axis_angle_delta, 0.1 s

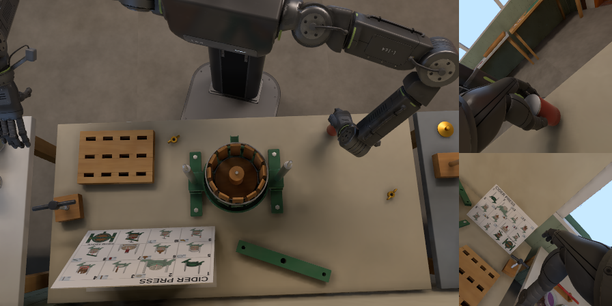R 433 -398 1141, 10 4 -99, 94 34 10, 81, tips 13 -31 89, 18 110 90, 3 111 91, -10 111 88, -26 106 69. L 157 407 794, 0 0 -100, 96 27 0, 37, tips 12 -18 106, 20 -67 105, 2 -68 104, -9 -34 55, -18 -33 50. Base. Camera 591 137 2048, -20 -5 -98, -23 97 0

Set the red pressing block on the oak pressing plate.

right position: 0.0 0.0 0.0; rotation: -0.91 -0.42 -0.05 0.1; thumb: 0.0 0.0 0.0; index: 0.0 0.0 0.1; middle: 0.0 -0.1 0.0; ring: 0.0 0.0 0.0; little: 0.0 0.0 0.0
left position: 0.9 -1.1 4.5; rotation: 0.00 0.00 1.00 7.6; gripper: 2.3; thumb: 0.0 -1.3 -0.2; index: -0.1 0.6 0.0; middle: 0.1 0.6 -0.1; ring: 0.0 0.0 0.0; little: 0.0 0.0 0.0
base: 0.0 0.0 0.0
